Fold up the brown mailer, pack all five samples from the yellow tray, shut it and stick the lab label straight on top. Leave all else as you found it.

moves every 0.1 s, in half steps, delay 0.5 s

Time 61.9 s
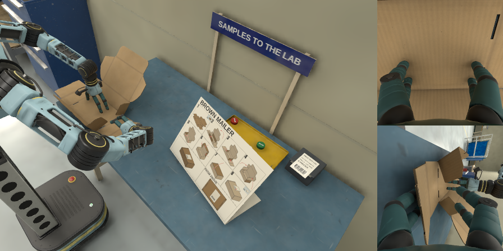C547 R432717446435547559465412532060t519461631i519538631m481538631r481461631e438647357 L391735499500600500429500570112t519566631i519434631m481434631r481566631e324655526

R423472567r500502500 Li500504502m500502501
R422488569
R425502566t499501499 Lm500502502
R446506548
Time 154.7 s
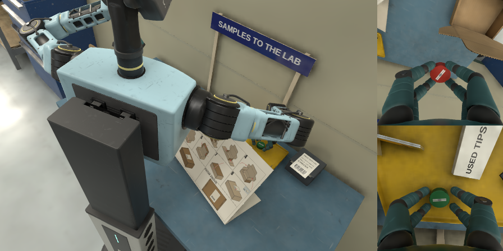C547 R603733439500600500422500562036t519474631i519526630m481526630r481474630e589636376 L450647488511596525408500540017t519517630i519484631m481484631r481517630e373618457

Rt500506500i500494500m500495500r500505500 Li503509497m503510496r503491497
Rt500506500i500494500m500495500r500505500 Li503509497m503510496r503491497
Rt500502500i500494500m500499500r500505500 Li503509497m503510496r503491497
Rt500504498i500495498m500495498r500504498 Li503509497m503510496r503491497
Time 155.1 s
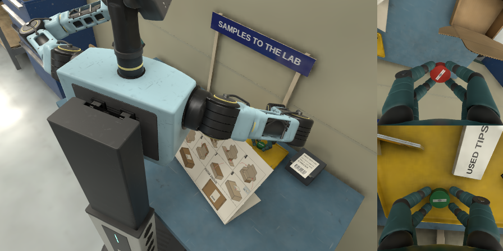C547 R603733439500600500422500562029t519478632i519523631m481523631r481477631e589636376 L450647488511596525408500540017t519517630i519484631m481484631r481517630e373618457

Rt500508497i500490496m500489496r500510496 Li503509497m503510496r503491497
Rt500511495i500484493m500482493r500516493 Li503509497m503510496r503491497
R499494498t500510496r500517494 Li503509497m503510496r503491497
R499470498m500482494r500517494 Li503509497m503510496r503491497
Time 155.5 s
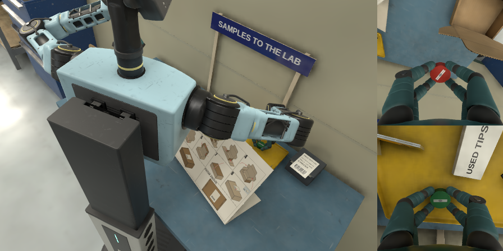C547 R603733439500600500422500562020t519482632i519519632m481520632r481481632e589636376 L450647488511596525408500540017t519517630i519484631m481484631r481517630e373618457

R499438498m500483494r500516494 Li503509497m503510496r503491497
R499402498m500484494e522450471 Li503509497m503510496r503491497
R497378499502498499500t499506498i500489496 Li503509497m503510496r503491497
R497362499506494498500 Li503509497m503510496r503491497
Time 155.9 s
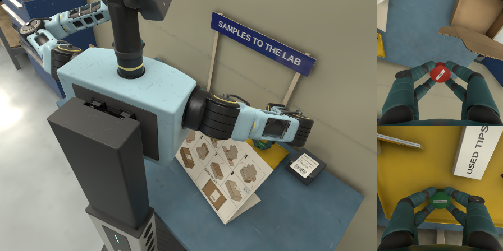C547 R603733439500600500422500562011t519487630i519515630m481519631r481482631e589636376 L450647488511596525408500540017t519517630i519484631m481484631r481517630e373618457

R498358496507490497500 Li503509497m503510496r503491497
R499356498509488496500 Li503509497m503510496r503491497
R498356496508488494500 Li503509497m503510496r503491497
R495358498510488493500 Li503509497m503510496r503491497
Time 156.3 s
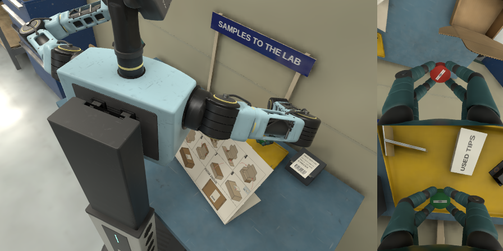C547 R603719440501600500422500562011t519487630i519514630m481519631r481481631e592629372 L450647488511596525408500540017t519517630i519484631m481484631r481517630e373618457

R486358497510488493500 Li503509497m503510496r503491497
R469364498511488495500 Li503509497m503510496r503491497
R446372497510488493500m500483493 Li503509497m503510496r503491497
R420388495510488493500 Li503509497m503510496r503491497
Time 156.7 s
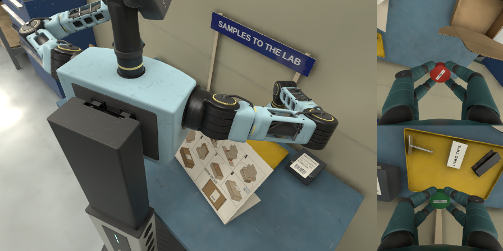C547 R603695440503600506418499557010t519487630i519513630m481519631r481481631e595620362 L450647488511596525408500540017t519517630i519484631m481484631r481517630e373618457

R398404496510488493500 Li503509497m503510496r503491497
R386414497509488496500e502480506 Li503509497m503510496r503491497
R381420496509486496500i500492497e503482516 Li503509497m503510496r503491497
R378424495510486493500e499482529 Li503509497m503510496r503491497
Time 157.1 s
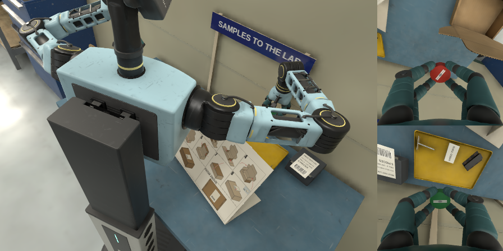C547 R599672440507599513414499551008t519488630i519513629m481519631r481481631e596615356 L450647488511596525408500540017t519517630i519484631m481484631r481517630e373618457

R382430494510488493500e500482535 Li503509497m503510496r503491497
R412448496507492497500 Li503509496m503510496r503491497
R451470497 Li503509496m503510496r503491497
Li503509497m503510496r503491497
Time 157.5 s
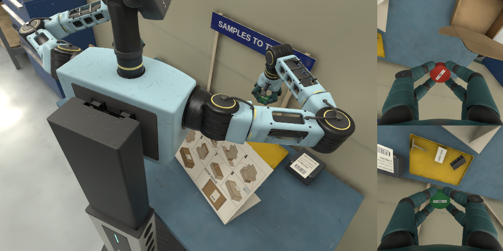C547 R581657439510597520411500545008t519488629i519512629m481518631r481481631e596611355 L450647488511596525408500540017t519517630i519484631m481484631r481517630e373618457

Rt499503499i501494498m501486495r501515494 Li503509497m503510496r503491497
Rt499501500i501496499m501488496r501513496 Li503509497m503510496r503491497
Rm501488496 Li503509497m503510496r503491497
Rt499502499i501495498r501513495 Li503509497m503510496r503491497
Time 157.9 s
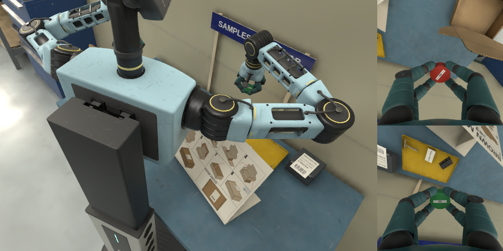C547 R565647439512596525409501541009t519488630i519513630m481518631r481481631e596609360 L450647488511596525408500540017t519517630i519484630m481484631r481517630e374618457

Rt499503499i501495498m501488496r501513495 Li503509497m503510496r503491497
R498498496 Li503509497m503510496r503491497
Li503509497m503510496r503491497
Li503509497m503510496r503491497
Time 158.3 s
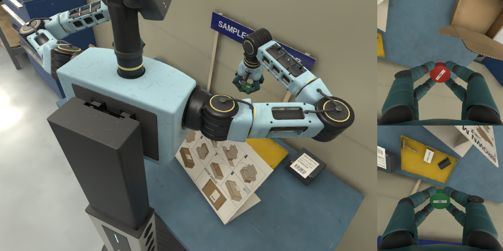C547 R565647439511596525408500540011t519486630i519514630m481519631r481481631e596609360 L450647488511596525408500540017t519517630i519484630m481484631r481517630e373618457

Li503509497m503510496r503491497
Li503509497m503510496r503491497
Li503509497m503510496r503491497
Li503509497m503510496r503491497 B500502500
Ri501496498m501488495r501513495 Li503509497m503510496r503491497 B498508500
Li503509497m503510496r503491497 B495517499
Ri501496498m501488495r501513495 Li503509497m503510496r503491497 B493528498
Ri501495499m501487496r501513495 Li503509497m503510496r503491497 B491537498
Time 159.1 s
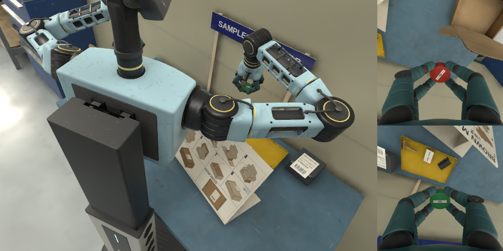C547 R565647439511596525408500540011t519487630i519514630m481519631r481481631e596609360 L450647488511596525408500540017t519517630i519484630m481484631r481517630e373618457

R487496501i501495499m501487496r501513495 Li503509497m503510496r503491497 B488546498
Ri501495499m501487496r501513495 Li503509497m503510496r503491497 B486553498
Ri501495498m501487495r501513495 Li503509497m503510496r503491497 B485559497
Ri501495498m501487495r501513495 Li503509497m503510496r503491497 B484563497
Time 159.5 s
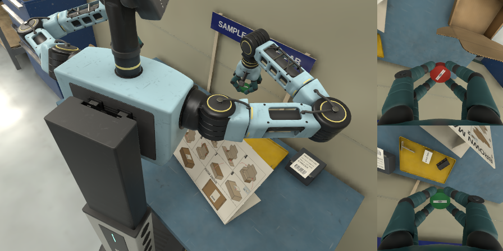C547 R560647439511596525409499540011t519487630i519514630m481519630r481481631e590609361 L445647489510596526408499540017t519517630i519484630m481484631r481517630e367618458

Ri501495498m501487495r501513495 Li503509497m503510496r503491497 B483566497
Ri501495498m501487495r501513495 Li503509497m503510496r503491497 B483568497
Ri501496499m501487496r501513495 Li503509497m503510496r503491497 B483568497
Ri501496499m501487496r501513495 Li503509497m503510496r503491497 B484566497
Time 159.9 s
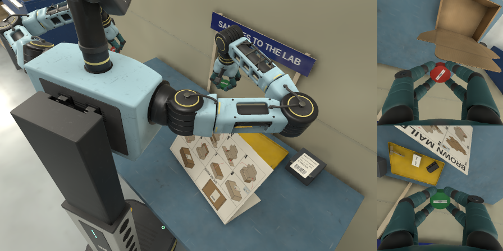C547 R538647443511596525409500541011t519487630i519514630m481519631r481481631e568609363 L424647492511596525409500540017t519517630i519484630m481484631r481517630e346618462

Ri502496499m501487496r501513495 Li503509497m503510496r503491497 B484562497
Ri502495498m502487495r501513495 Li503509497m503510496r503491497 B486557497
Ri502495498m502487495r501513495 Li503509497m503510495r503491496 B487551498
Ri502495498m502487495r501513495 Li503509497m503510495r503491496 B489543498
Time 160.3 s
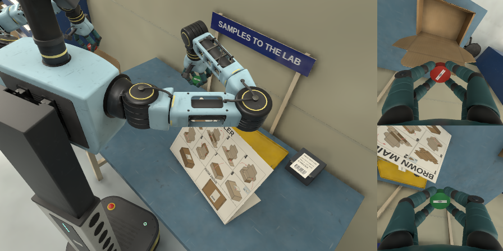C547 R510647447511596525409500542011t519487630i519514630m481519630r481481631e540609367 L397647497511596525409500541017t519517630i519484630m481484631r481517630e319618468

Ri502495498m502487495r501513495 Li503509497m503510496r503491497 B491535499
Ri502495498m502487495r501513495 Li503509497m503510496r503491497 B494526499
Ri502496498m502487495r501513495 Li503509497m503510496r503491497 B496516499
Ri502496498m502487495r501513495 Li503509497m503510496r503491497
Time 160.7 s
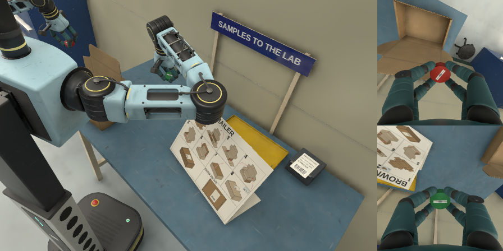C547 R486647451512596525409500543011t519487630i519514630m481519630r481481630e516609371 L373647502512596525409500542017t519517630i519484630m481484630r481517630e296618474

Ri502496499m502487496r501513496 Li503509497m503510496r503491497
Ri502495499m502487496r501513495 Li503509497m503510496r503491497
Ri502495499m502487495r501513495 Li503509497m503510496r503491497
Ri502495498m502487495r502514495 Li504509497m503510496r503491497
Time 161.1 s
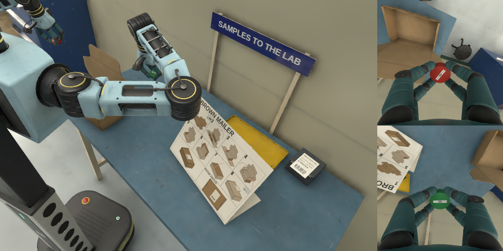C547 R474647452512596525410500543011t519487630i519514630m481519630r481481630e504609372 L361647505512596525409500542017t519517630i519484630m481484630r481517630e285619476

Ri502495498m502487495r502513495 Li504509497m503510496r504491497
Ri502496498m502487495r502513495 Li504509497m503510496r504491497
Ri502496498m502487495r502513495 Li504509497m503510496r504491497
Ri502496498m502487495r502513495 Li504509497m503510496r504491497
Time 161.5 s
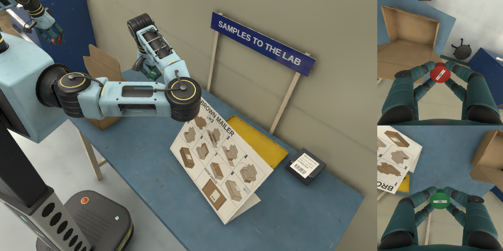C547 R476647452512596525410500543011t519487630i519514630m481519630r481481630e504609372 L363647504511596525409500542017t519517630i519484630m481484630r481517630e285618476

Ri502496499m502487495r502513495 Li504509497m504510496r504491497
Ri502496499m502487495r502513495 Li504509497m504510496r504491497
Ri502496499m502487495r502513495 Li504509497m504510496r504491497
Ri502495499m502487496r502513496 L498500496i504509497m504510496r504491497
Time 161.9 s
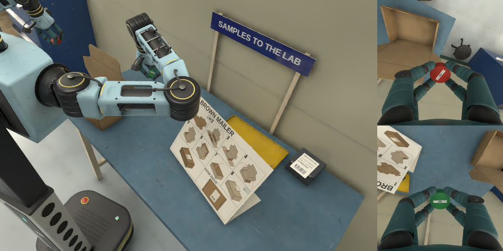C547 R475647452512596525410500543011t519487630i519514630m481519630r481481630e504609372 L362647504512596525409500542017t519517630i519484630m481484630r481517630e285618476

Ri502495499m502487496r502513496 L511526482496504502500i504509497m504510496r504491497
Ri502495498m502487495r502513495 L527562459490510507500i504509497m504510496r504491497
Ri502496498m502487495r502513495 L541594441484516509500i504509497m504510496r504491497
Ri502496498m502487495r502513495 L548608432483518510500i504510497m504510496r504490497
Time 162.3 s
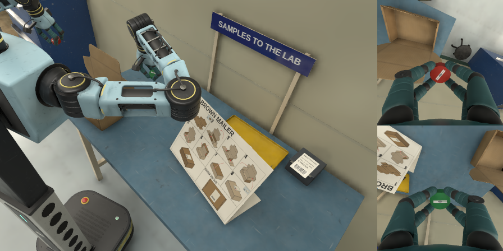C547 R475647452512596525410500543011t519487630i519514630m481519630r481481630e504609372 L362647504512596525409500542017t519517630i519484630m481484630r481517630e285618476

Ri502496498m502487495r502513495 L550612431483518510500t499493497i504511496m504512495r504489496
Ri502496499m502487495r502513495 L548614432483518510500t499492497i504513496m504514495r504487496
Ri502496499m502487495r502513495 L545618440483518510500t499491497i504514495m504515494r504486495
Ri502495499m502487495r502513495 L540624453483518510500i504514495m504515494r504486495
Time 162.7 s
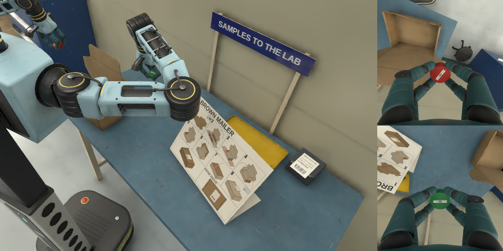C547 R475647452512596525410500543011t519487630i519514630m481519630r481481630e504609372 L366655499510597520411499546017t519517630i519484630m481484630r481517630e287622478

Ri502495498m502487495r502513495 L536630472484516508500i504514495m504514494r504486495
Ri502495498m502487495r502513495 L529634491487512506500i504514495m504514494r504486495
Ri502496498m502487495r502513495 L523636507493508503500i504514495m504514494r504486495
Ri502496499m502487496r502513496 L518638516i504514495m504514494r504486495
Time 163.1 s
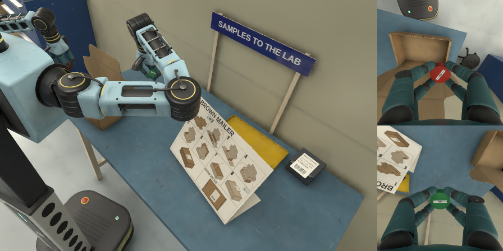C547 R475647452512596525410500543011t519487630i519514630m481519630r481481630e504609372 L374675488505599509417499556017t519517630i519484630m481484630r481517630e296632480

Ri502496499m502487496r502513496 L514630516i504514495m504514494r504486495
Ri502496499m502487496r502513496 L506618508t498491497i504514495m504514494r504486495e521534488
Ri503495498m502487495r502514495 L500608504i504514495m504514494r504486495
Ri503495498m502487495r502514495 L496602502i504514495m504514494r504486495
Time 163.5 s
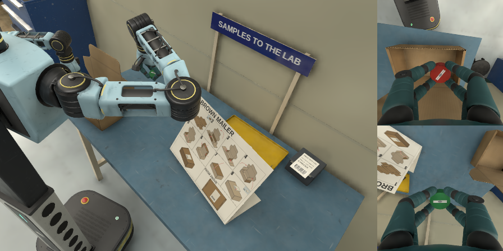C547 R475647452512596525410500543011t519487630i519514630m481519630r481481630e504609372 L380698485500600500422500562016t519517630i519484630m481484630r481517630e303641480

Ri503495498m502487495r502513495 L496582502i504514495m504514494r504486495
Ri503496499m502487496r502513495 L496554502i504514495m504514494r504486495
Ri503496499m502487496r502513495 L498530501i504514495m504514494r504486495
Ri503496499m502487495r502513495 L498520501t499492497i503512495m503513495r503488496
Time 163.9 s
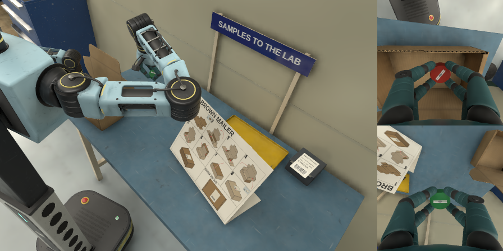C547 R475647452512596525410500543011t519487630i519514630m481519630r481481631e504609372 L382720487499600500422500563017t519517630i519484630m481484630r481517630e308648478

Ri503495498m502487495r502513495 L498514501t499496499i502506498m502506498r502494498
Ri503495498m502487495r502513495 Lt500501500i500499500m500499500r500501500
Ri503495498m502487495r502513495 Lt500503500i500497500m500497500r500503500
Ri503496498m502487495r502513495 L499498498t500505500i500496500m500496500r500504500
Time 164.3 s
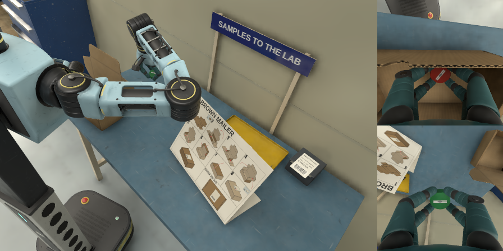C547 R475647452512596525410500543011t519487630i519514630m481519630r481481630e504609372 L382731487500600500422500563017t519517630i519484630m481484630r481517630e310652476

Ri503496499m502487496r502513496 Li500497500m500497500r500503500
Ri503496499m502487496r502513496
Ri503495499m503487495r502513495 Li500498500
Ri503495498m503487495r502514495 Lt500501500i500498500m500498500r500501500
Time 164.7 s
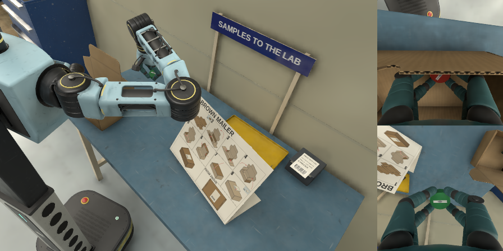C547 R475647452512596525410500543011t519487630i519514630m481519630r481481630e504609372 L381733487500600500422500563021t519519631i519482631m481482630r481519630e310652475

Ri503495498m503487495r502513495
Ri503495498m503487495r502513495 Lm500498500r500501500
Ri503496498m503487495r502513495 Li500499501r500501501
Ri503496498m503487495r502513495 Lm500499501
Ri503496499m503487496r502513496 Lt499501500
Ri503495499m503487495r502513495 Lr500501500
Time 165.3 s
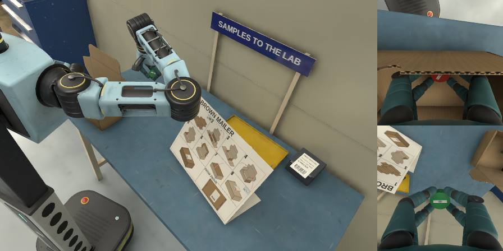C547 R475647452512596525410500543011t519487630i519514630m481519630r481481630e504609372 L382733487500600500422500563029t519523631i519477631m481478630r481522630e310652475

R469512504498502501500i503495499m503487495r502513495 L499470498
R429528513495506503500i503495498m503487495r502513495 L499430498
R395544520492508506500i503495498m503487495r502513495 L497394499
R379550525490510507500t499503499i503494498m503486495r502515495 L496380500t500502501i500497500m500497500r500502500
R375552525488510508500t499505498i503493498m503484494r502516494 L491372495t500507501i500492500m500492500r500507500
R375552525490510507500t499506498i503491497m503483493r502518493e465514620 L487366486t500507500
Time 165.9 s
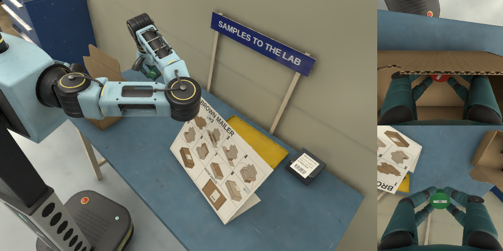C547 R475647452512596525410500543011t519487630i519514630m481519630r481481630e504609373 L382732487500600500422500563031t518524631i519477631m481477631r481524631e310652475

R376554522490510507500i503491497m503482493r502518493 L483360482500498500500
R376552522490510507500i503491497m503482493r502518493 L478360481504498498500
R376552522491510509500i503491497m503482493r502518493 L471360494507494497500
R376552522491510509500i503491497m503482493r502518493 L465364510513492494500e461440507
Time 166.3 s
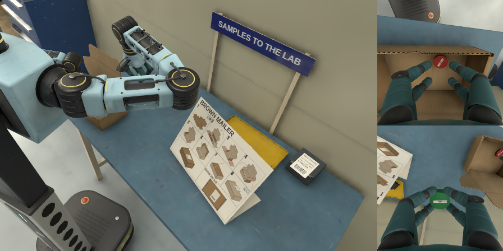C547 R456655456510598518412500548011t519487630i519514630m481519630r481481630e502611390 L381713487501600501422500563036t518526632i519474632m481474631r481526631e306646478

R377552524491510509500i503491497m503482493r502518493 L460368532516490491500
R377552524491510509500i503491497m503482493r502518493 L456376547516488491500
R378554523491510509500i503491497m503482493r502518493 L453380559516488491500
R380558522491510509500i503491497m503482493r502518493 L451382565517488490500
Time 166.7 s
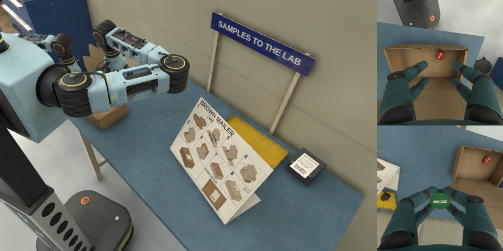C547 R435665461507599511415500553010t519487630i519514630m481519630r481481630e493615410 L378690485502600503421500562046t518531631i519469631m481469631r481530631e300638480

R392570524493508508500i503491497m503482493r502518493 L450384569517488490500
R408586525496508506500i503491497m503482493r502518493e416542539 L450386567517488490500
R439604526498506505500i503491497m503482493r502518493e436542523 L462410551515492493500
R470618525i503491496m503482493r502518492e455548508 L479446527
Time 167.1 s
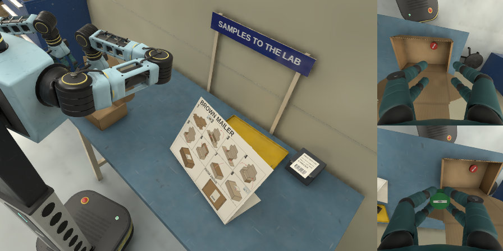C547 R414674465504600504419500559010t519487630i519514630m481519630r481481630e479621426 L371668492508599513417499556046t518531631i519469631m481469631r481531631e292628479

R497628523i504491496m503482493r502518492
R512632521i504491496m503482493r502518493 L503494501
R516626515i504491497m503482493r503518493
R512618508i504491497m503482493r503518493
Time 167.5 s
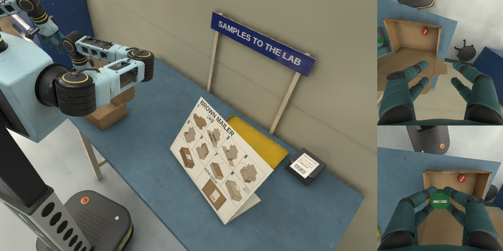C547 R397688470501600499422501562010t519487630i519514630m481519630r481481630e464628434 L363649504513597523414499551046t518531631i519469631m481469631r481531631e285619476

R507610501i504491497m503482493r503518493
R504606498i504491497m503482493r503518493
R503584497i504491496m503482493r503518493
R505556497i504491496m503482493r503518493
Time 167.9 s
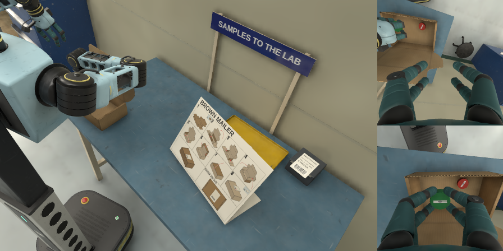C547 R397710474500600499422501563010t519487630i519514630m481519630r481481630e459637433 L362647505513596524414498550046t518531631i519469631m481469631r481531631e285619476

R505532497i504491496m503482493r503518493e488508499
R506522499t499505498i503492497m503484494r503516494
R504514498t499502499i502496499m501493498r501508498
Rt500499500i500501500m500501500r500499500
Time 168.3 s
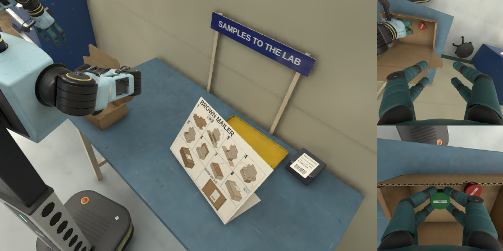C547 R397728474500600499422500563010t519487630i519514630m481519630r481481630e454645430 L362647505513596525414498550046t518531631i519469631m481469631r481531631e285619476

Rt500497500i500503500m500503500r500498500
Rt500495500i500505500m500504500r500496500
Rt500491500i500507500m500505500r500495500
Ri500508500m500506500r500494500
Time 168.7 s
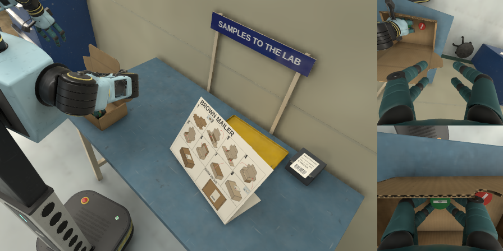C547 R398733474500600500422500563011t519487630i519514630m481519630r481481630e452647430 L362647505513596525414498550046t518531631i519469631m481469631r481531631e285619476

Rt499495500i500505500m500502500r500498500
Rt499498500m500498500r500502500
Rt499500501i500500501
Rt500500501
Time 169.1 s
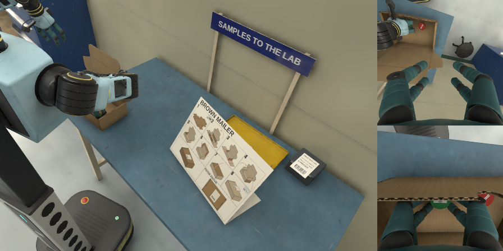C547 R397733474500600500422500563021t519481630i519519630m481523631r481477631e452647430 L362647505513596524414499550046t518531631i519469631m481469631r481531631e285619476

hold
hold
hold
hold
